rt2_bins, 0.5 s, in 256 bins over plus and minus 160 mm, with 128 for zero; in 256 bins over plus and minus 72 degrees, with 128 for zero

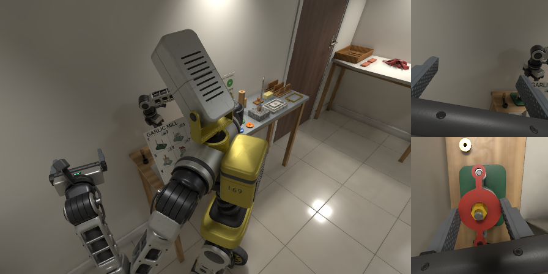R 511 -315 147, -7 -25 -97, -96 28 0, 56. L 396 219 439, 79 -62 -7, -62 -78 -8, 110. Base. Camera -168 489 898, 33 -70 -63, -91 -41 -3

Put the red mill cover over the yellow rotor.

0 128 128 120 128 128 128 149 128 128 128 128 128 128 0 128 128 128
